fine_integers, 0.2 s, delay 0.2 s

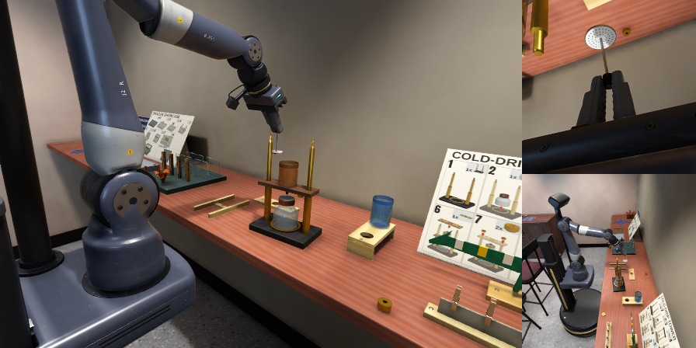R 492 -25 272, 57 -3 -82, 7 100 1, 11. Base. Camera -145 -534 360, 72 64 -27, 67 -74 4
49229,-2452,27195,899,25280,-183,1060,0,0,0

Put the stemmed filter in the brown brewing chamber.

43868,-9955,29178,3374,25088,-1060,787,2,-6,1
